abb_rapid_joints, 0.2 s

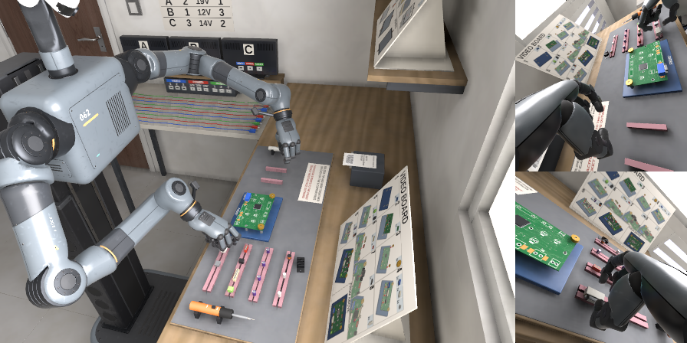R joints 23 39 -78 119 -13 -87 97, 421 -46 838, 11 0 -99, 98 -17 10, 16, tips 17 24 107, 26 68 109, 6 44 74, -13 40 67. L joints 20 75 -31 105 95 -51 -37, 537 312 913, 0 0 -100, -55 83 0, 16, tips 17 -23 108, 26 -69 109, 6 -44 75, -13 -40 66. Torso joints 712. Base. Camera 752 -691 1653, -24 75 -61, 96 26 -6
T_ROB_R: MoveAbsJ [23.4,39.3,-77.6,119.2,-12.9,-86.9,96.7], vmax, fine, tool0;
T_ROB_R: g_MoveTo 15.6;
T_ROB_R: Set_thumb [16.8,23.7,107.4];
T_ROB_R: Set_index [25.9,68.2,108.7];
T_ROB_R: Set_middle [5.6,43.6,74.4];
T_ROB_R: Set_ring [-13.1,40.5,66.6];
T_ROB_L: MoveAbsJ [19.9,74.6,-31.3,104.9,95.4,-50.8,-37.0], vmax, fine, tool0;
T_ROB_L: g_MoveTo 16.4;
T_ROB_L: Set_thumb [17.2,-23.3,107.7];
T_ROB_L: Set_index [25.9,-68.6,109.4];
T_ROB_L: Set_middle [5.6,-43.8,74.8];
T_ROB_L: Set_ring [-13.1,-40.2,66.3];
Set_torso [712.1];
Set_base [0.0,0.0,0.0];

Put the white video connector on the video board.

T_ROB_R: MoveAbsJ [23.0,38.8,-78.1,117.5,-13.6,-85.7,97.3], vmax, fine, tool0;
T_ROB_R: g_MoveTo 16.0;
T_ROB_R: Set_thumb [16.8,24.0,107.9];
T_ROB_R: Set_index [26.3,68.2,108.6];
T_ROB_R: Set_middle [5.6,44.0,74.1];
T_ROB_R: Set_ring [-13.3,40.6,66.1];
T_ROB_L: g_MoveTo 16.0;
T_ROB_L: Set_thumb [17.2,-24.0,107.2];
T_ROB_L: Set_index [26.3,-68.9,109.3];
T_ROB_L: Set_middle [5.6,-43.9,74.1];
T_ROB_L: Set_ring [-13.3,-39.9,66.2];
